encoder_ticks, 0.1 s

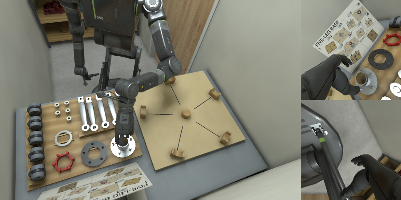R joints -20 10 -15 57 14 -64 67, -42 -211 462, -65 53 -54, 3 -69 -72, 96, tips 15 -12 123, 21 106 124, 4 106 125, -12 107 122, -28 104 102. L joints 60 29 -46 82 33 -83 41, 618 214 982, -1 0 -100, -99 -14 1, 72, tips 15 -4 124, 24 -91 125, 7 -91 125, -10 -40 66, -21 -39 59. Torso joints 338. Base. Camera 935 314 1776, -55 0 -84, -17 98 11
1821,2167,1882,2696,2213,1319,2814,96,15,-12,123,21,106,124,4,106,125,-12,107,122,-28,104,102,2734,2380,1521,2978,2425,1101,2519,72,15,-4,124,24,-91,125,7,-91,125,-10,-40,66,-21,-39,59,338,0,0,2048

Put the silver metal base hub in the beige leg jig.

1819,2168,1882,2701,2213,1317,2814,96,15,-12,123,21,106,124,4,106,125,-13,107,122,-28,104,102,2715,2385,1504,2956,2407,1143,2537,74,15,-2,124,23,-91,125,7,-91,125,-10,-40,65,-21,-39,59,337,0,0,2048
